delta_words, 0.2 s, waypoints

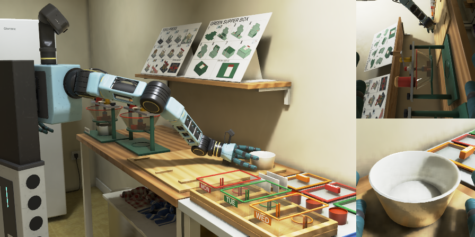R 296 400 1469, 95 19 -25, -26 -1 -97, 112, tips 19 -66 131, 19 66 131, -19 66 131, -19 -66 131. L -636 293 1851, 88 -3 -48, 4 100 1, 112, tips 19 66 131, 19 -66 131, -19 -66 131, -19 66 131. Base. Camera 448, 0 16 99, 100 1 0

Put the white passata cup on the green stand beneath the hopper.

R right 4 down 2 near 1 tipaway 0t500500500 L right 0 B500500500
